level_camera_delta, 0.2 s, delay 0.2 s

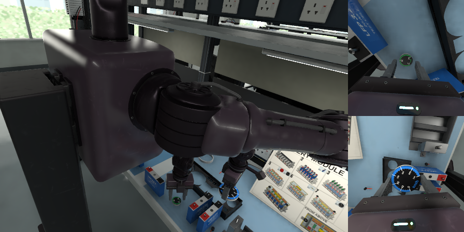R 279 621 556, 0 100 0, -61 0 -79, 79. L 80 727 593, 0 100 0, 99 0 10, 50. Base. Camera 764, 4 48 88, 100 -9 0

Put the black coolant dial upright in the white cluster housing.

R500500500500500500490 L500520501500498500500
